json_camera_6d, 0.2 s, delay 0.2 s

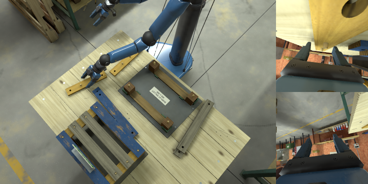R -325 -527 1541, -73 53 44, 40 84 -36, 72. L -361 -71 1445, -67 60 44, 49 80 -34, 72. Base. Camera 1328, 0 -39 -92
{"right": {"position": [-0.325, -0.527, 1.541], "rotation": [0.559, 0.089, 0.824, 0.396, 0.845, -0.360], "gripper": 0.072}, "left": {"position": [-0.361, -0.071, 1.445], "rotation": [0.556, 0.012, 0.831, 0.491, 0.801, -0.341], "gripper": 0.072}, "base": [0.000, 0.000, 0.000]}

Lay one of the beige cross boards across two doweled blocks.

{"right": {"position": [-0.325, -0.528, 1.541], "rotation": [0.559, 0.089, 0.824, 0.396, 0.845, -0.360], "gripper": 0.072}, "left": {"position": [-0.361, -0.069, 1.449], "rotation": [0.556, 0.013, 0.831, 0.491, 0.801, -0.341], "gripper": 0.032}, "base": [0.000, 0.000, 0.000]}
